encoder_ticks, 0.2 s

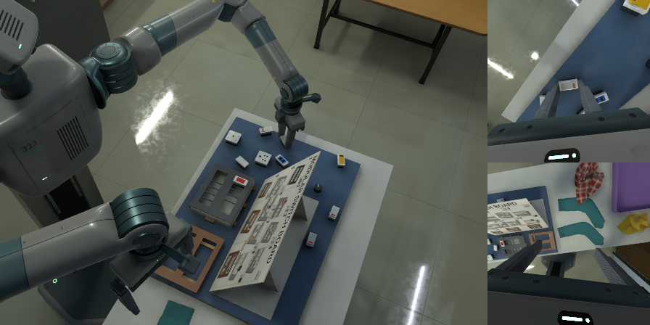R joints 124 21 -99 85 -59 97 -117, 595 -78 1279, 0 0 -100, 0 -100 0, 128. L joints 95 91 -118 104 -96 67 -101, 400 629 849, 0 0 -100, 91 -43 0, 44. Torso joints 742. Base. Camera 892 -219 2133, -35 44 -83, 76 65 3
3459,2287,920,3011,1378,3148,715,128,3128,3089,701,3230,954,2814,894,44,742,0,0,2048

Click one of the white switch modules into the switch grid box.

3459,2287,920,3011,1378,3147,716,128,3135,3093,711,3236,956,2831,894,32,742,0,0,2048
